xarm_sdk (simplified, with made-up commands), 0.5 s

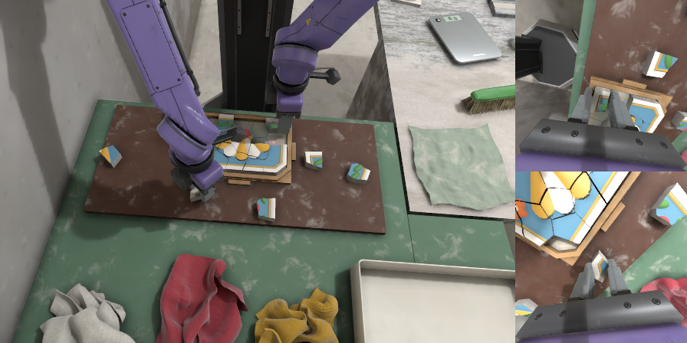R 554 -70 48, 0 0 -100, 66 75 0, 27. L 370 93 52, 0 0 -100, 100 7 0, 33. Camera 859 32 704, -48 1 -88, -6 100 5
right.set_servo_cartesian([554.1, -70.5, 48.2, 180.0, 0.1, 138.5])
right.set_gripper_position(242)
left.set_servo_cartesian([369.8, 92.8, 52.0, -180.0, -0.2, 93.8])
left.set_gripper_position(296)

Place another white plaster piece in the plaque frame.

right.set_servo_cartesian([524.1, -72.8, 78.8, 179.8, 0.2, 172.2])
right.set_gripper_position(163)
left.set_servo_cartesian([400.3, 122.2, 67.5, -180.0, -0.1, 86.2])
left.set_gripper_position(441)
